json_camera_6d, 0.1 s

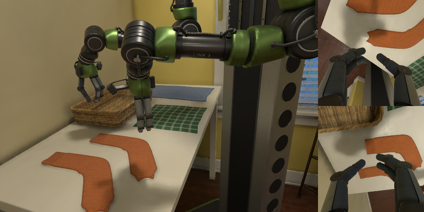R -268 -32 877, 11 94 33, 92 3 -39, 24, tips 0 -22 146, 12 20 146, -12 20 146. L -45 49 619, 6 93 35, -23 -33 92, 25, tips 0 21 146, 12 -21 147, -12 -21 146. Base. Camera 1220, -7 -93 -35
{"right": {"position": [-0.268, -0.032, 0.877], "rotation": [0.376, -0.352, 0.857, 0.920, 0.029, -0.392], "gripper": 0.024, "thumb": [0.000, -0.022, 0.146], "index": [0.012, 0.020, 0.146], "middle": [-0.012, 0.020, 0.146]}, "left": {"position": [-0.045, 0.049, 0.619], "rotation": [-0.971, 0.140, -0.193, -0.229, -0.331, 0.915], "gripper": 0.025, "thumb": [0.000, 0.021, 0.146], "index": [0.012, -0.021, 0.147], "middle": [-0.012, -0.021, 0.146]}, "base": [0.000, 0.000, 0.000]}

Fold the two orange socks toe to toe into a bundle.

{"right": {"position": [-0.268, -0.029, 0.879], "rotation": [0.376, -0.351, 0.858, 0.920, 0.028, -0.392], "gripper": 0.025, "thumb": [0.000, -0.021, 0.146], "index": [0.012, 0.020, 0.146], "middle": [-0.012, 0.020, 0.146]}, "left": {"position": [-0.045, 0.052, 0.621], "rotation": [-0.971, 0.141, -0.192, -0.229, -0.329, 0.916], "gripper": 0.025, "thumb": [0.000, 0.022, 0.145], "index": [0.012, -0.021, 0.146], "middle": [-0.012, -0.022, 0.146]}, "base": [0.000, 0.000, 0.000]}
